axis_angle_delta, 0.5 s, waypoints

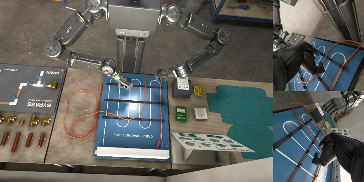R 383 -17 135, 26 0 -97, 0 100 0, 13, tips 14 22 91, 14 58 91, 5 36 62, -9 34 56, -18 33 50. L 305 197 146, 8 -4 -100, 42 91 0, 12, tips 14 -22 91, 14 -57 92, 5 -36 63, -8 -34 55, -18 -33 50. Base. Camera 914 -16 1137, -46 6 -89, -4 100 9

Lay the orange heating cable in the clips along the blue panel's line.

right position: 6.7 13.1 -8.1; rotation: -0.08 -0.69 -0.72 18.1; gripper: 1.3; thumb: 0.0 0.0 0.0; index: 0.0 0.0 0.0; middle: 0.0 0.0 0.0; ring: 0.0 0.0 0.0; little: 0.0 0.0 0.0
left position: 0.0 0.1 0.0; thumb: 0.0 0.0 0.0; index: 0.0 0.0 0.0; middle: 0.0 0.0 -0.1; ring: 0.0 0.0 0.1; little: 0.0 0.0 0.0
base: 0.0 0.0 0.0
